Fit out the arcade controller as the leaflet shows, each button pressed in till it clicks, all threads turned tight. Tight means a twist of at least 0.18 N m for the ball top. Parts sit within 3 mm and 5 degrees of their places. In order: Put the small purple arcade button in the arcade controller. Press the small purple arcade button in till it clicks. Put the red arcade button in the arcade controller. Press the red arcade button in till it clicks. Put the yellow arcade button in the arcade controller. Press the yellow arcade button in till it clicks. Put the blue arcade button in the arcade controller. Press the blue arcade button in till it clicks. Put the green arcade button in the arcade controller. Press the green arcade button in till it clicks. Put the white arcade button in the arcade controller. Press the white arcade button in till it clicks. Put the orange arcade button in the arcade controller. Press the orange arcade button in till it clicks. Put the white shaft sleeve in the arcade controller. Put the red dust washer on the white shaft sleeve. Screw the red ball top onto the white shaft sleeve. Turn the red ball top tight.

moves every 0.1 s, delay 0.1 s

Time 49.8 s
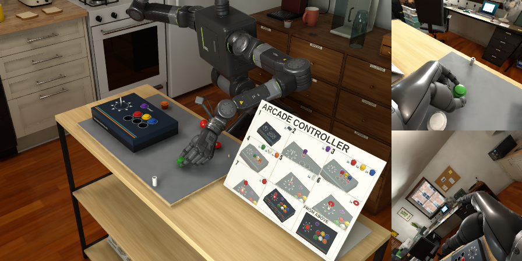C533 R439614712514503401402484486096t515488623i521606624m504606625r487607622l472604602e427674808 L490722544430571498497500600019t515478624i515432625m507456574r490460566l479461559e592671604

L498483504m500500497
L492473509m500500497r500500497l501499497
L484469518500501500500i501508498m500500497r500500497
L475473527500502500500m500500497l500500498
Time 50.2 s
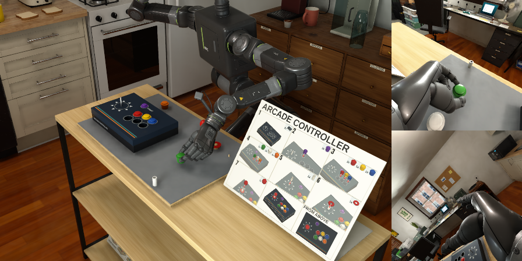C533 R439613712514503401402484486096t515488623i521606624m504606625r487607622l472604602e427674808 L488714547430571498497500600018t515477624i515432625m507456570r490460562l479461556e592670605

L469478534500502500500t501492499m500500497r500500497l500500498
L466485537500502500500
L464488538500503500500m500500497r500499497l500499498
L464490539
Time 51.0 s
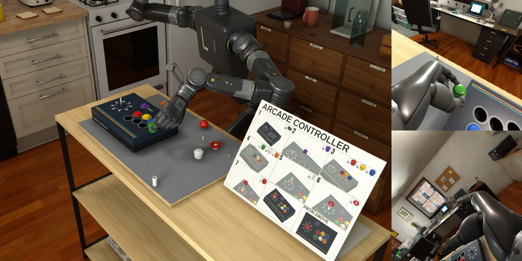C533 R439614712514503401402484486096t515488623i521606624m504606625r487607622l472604602e427674808 L460704576429571503503500600018t515477624i515433625m507456563r490458557l478459551e569690598

L464495539499502500500r500499499l500499500
L466497538500502500500
L469497534500502500500
L475500527
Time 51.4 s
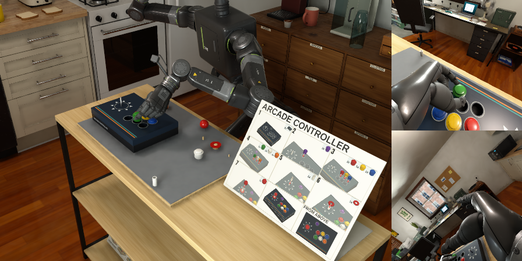C533 R439614712514503401402484486096t515488623i521606624m504606625r487607622l472604602e427674808 L445703591430571504506500600018t515477624i515433625m507455563r490458556l478458551e551698599

L482503521e477505503
L489503514e486503502
L496501506
hold
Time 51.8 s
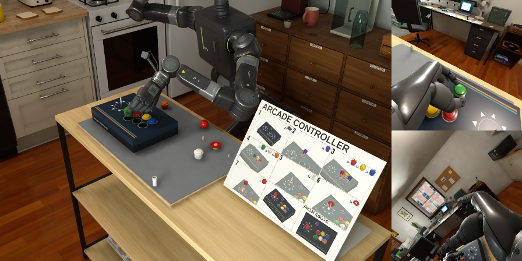C533 R439614712514503401402484486096t515488623i521606624m504606625r487607622l472604602e427674808 L438704599430571505507500600018t515477624i515433625m507455563r490458556l478458551e543699600

L501499500
hold
L501500500
L501504500
L501509500500501501500
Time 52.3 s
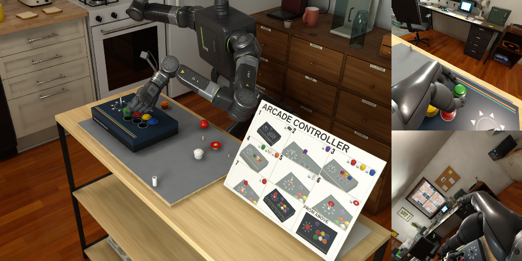C533 R439614712514503401402484486096t515488623i521606624m504606625r487607622l472604602e427674808 L438704599430571505507500600018t515477624i515433625m507455563r490458556l478458551e544700600

L501513501
L501514501
L501508501
hold
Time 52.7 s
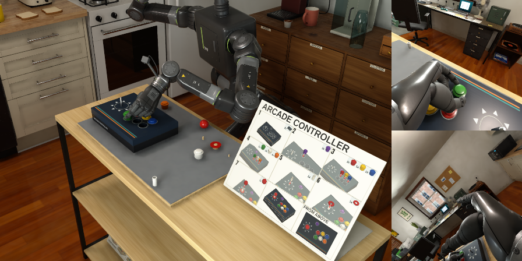C533 R439614712514503401402484486096t515488623i521606624m504606625r487607622l472604602e427674808 L438710599429571505508500600018t515477624i515433625m507455563r490458556l478458551e546702600

hold
Lt501493499i501505499
L501498500t500498500i500502500
L501497500t500501500i500499500
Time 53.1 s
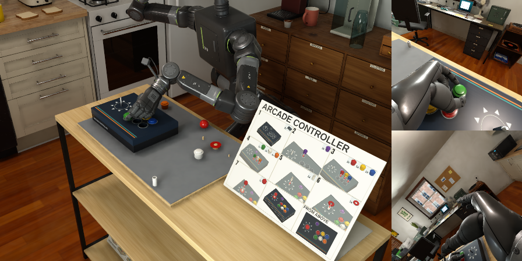C533 R439614712514503401402484486096t515488623i521606624m504606625r487607622l472604602e427674808 L438710599429570505508500600018t515477624i516432625m507455563r490458556l478458551e546702600

L501496500t500501500i500499500
L500494501t500502500i500498500
L500492502501500499500t500502500i500498500
L501488506506500497500t500505500i500494500m500500502r500501501l500501501
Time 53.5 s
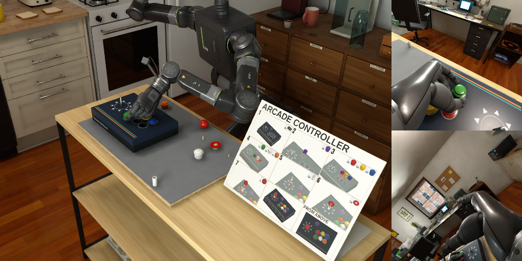C533 R439614712514503401402484486096t515488623i521606624m504606625r487607622l472604602e427674808 L438708599429570506508500600021t515479625i515430625m507455563r490458556l478458551e545701600

L502486511511500495500t500508500i500490500m500501505r500503503l500500503
L502489517515501493500m500500506r500502506l500501504
L502496519516501492500t500504500m499500506l501503504
L501504514511501495500m499500506r500500503l501502504
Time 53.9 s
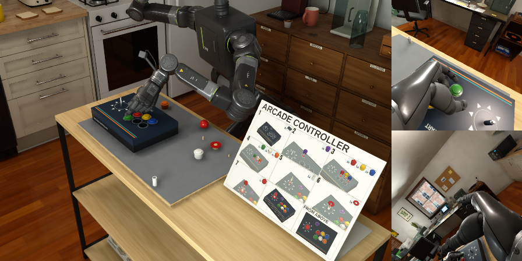C533 R439614712514503401402484486096t515488623i521606624m504606625r487607622l472604602e427674808 L439704604435574518508483598033t515486625i515421625m507456569r490460561l478459554e539699600

L501510505r500500502l501501504
L501513501m500501503r500500502
L501515501r500500502
L500514502i498497500r500500502l500500501e503502500
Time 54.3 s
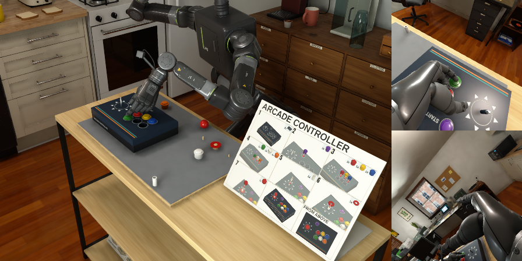C533 R439613712514503401402484486096t515488623i521606624m504606625r487607622l472604602e427674808 L439707606436574522507477597033t515487625i517422625m506456574r490460564l479461559e540700601

L499513502r500500502
Li497495501
L499512502
Li496494501
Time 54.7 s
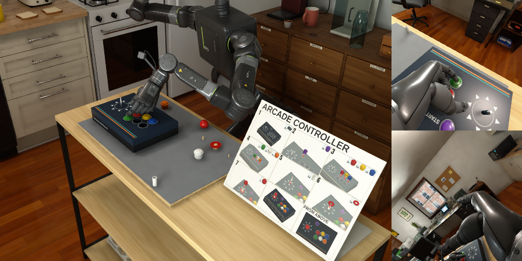C533 R439614712514503401402484486096t515488623i521606624m504606625r487607622l472604602e427674808 L439707606435573521507478597033t515487625i518423625m506457574r490460566l478461560e541700600

L499509502i496493501
L499502502
L503498499i495493500
L511496492i494494500
L523496484500499499500i495494499
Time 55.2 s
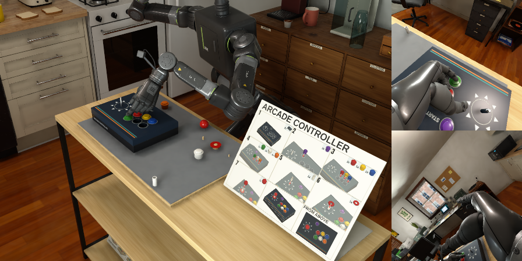C533 R438614712514503401402484486096t515488623i521606624m504606625r487607622l472604602e427674808 L439706606437574523508477597034t515487625i515420626m506457574r490460566l478461560e541699600

L534498478498498500500
L540499475497497500500i501502500
L543501473496497500500i502505500
L544502472495497500500
